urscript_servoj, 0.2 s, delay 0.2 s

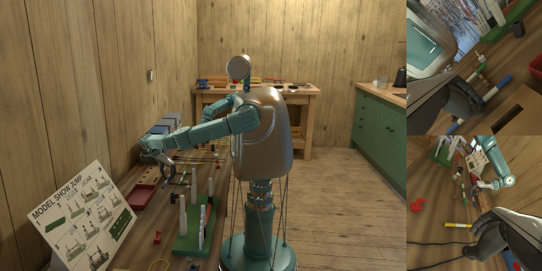R joints 66 74 -77 140 58 -49 18, 370 -189 95, 1 0 -100, 60 80 0, 34, tips 16 22 124, 21 71 125, 4 71 125. L joints 81 4 -86 40 97 -107 -143, 496 110 15, 0 0 -100, 100 -1 0, 7, tips 15 -35 124, 21 -57 126, 4 -57 125. Torso joints 245. Base. Camera 74 1577 725, 15 -94 -30, -99 -15 -1
servoj([1.1591, 1.2871, -1.3355, 2.4409, 1.0198, -0.8553, 0.3059]) # right
rq_move(165) # right
set_thumb([0.016, 0.022, 0.124]) # right
set_index([0.021, 0.071, 0.125]) # right
set_middle([0.004, 0.071, 0.125]) # right
servoj([1.4053, 0.0708, -1.5003, 0.6995, 1.6914, -1.8645, -2.4942]) # left
rq_move(237) # left
set_thumb([0.015, -0.035, 0.124]) # left
set_index([0.021, -0.057, 0.126]) # left
set_middle([0.004, -0.057, 0.125]) # left
set_torso([0.245])
set_base([0.000, 0.000, 0.0000])

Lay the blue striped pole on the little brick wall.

rq_move(163) # right
set_thumb([0.016, 0.021, 0.124]) # right
set_index([0.021, 0.070, 0.125]) # right
servoj([1.4232, 0.1122, -1.4742, 0.8053, 1.7085, -1.8906, -2.4210]) # left
rq_move(255) # left
set_thumb([0.016, -0.045, 0.122]) # left
set_index([0.020, -0.050, 0.123]) # left
set_middle([0.004, -0.054, 0.124]) # left
